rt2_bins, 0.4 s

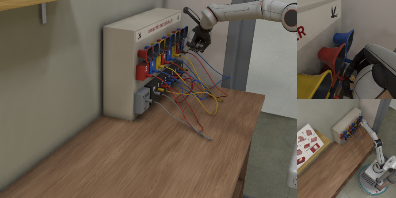R 784 -372 191, 47 11 -87, 11 -99 -7, 0, tips 24 52 154, 26 79 157, 9 64 89, -15 61 80, -31 59 72. Base. Camera 166 1379 684, 39 -84 -37, -90 -43 4

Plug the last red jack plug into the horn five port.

0 135 130 128 130 126 129 255 129 135 124 130 122 124 128 128 128 128 128 127 128 128 128 128 128 128
